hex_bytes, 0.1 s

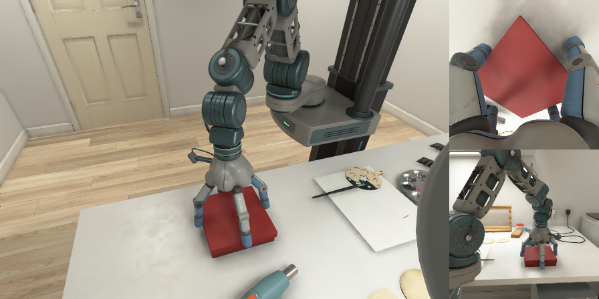R 15 491 409, 7 99 -16, 95 -2 30, 152, tips 0 -84 158, 99 0 155, 0 87 158, -97 0 155. Camera 1287, -1 59 80, 100 1 0

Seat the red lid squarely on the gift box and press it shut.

7FC7FF7F380080080025A800800800800800800800800800800800800
